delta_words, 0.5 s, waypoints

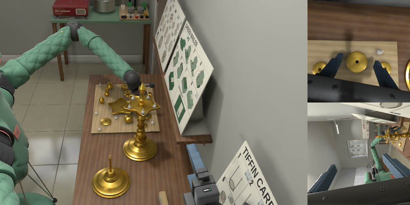R 123 553 498, -20 -7 98, 14 99 10, 110. L 18 1027 1317, 42 91 -5, -11 0 -99, 74. Camera 1087, 3 59 80, 100 -5 0

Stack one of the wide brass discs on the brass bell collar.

R right 0 L left 1 down 32
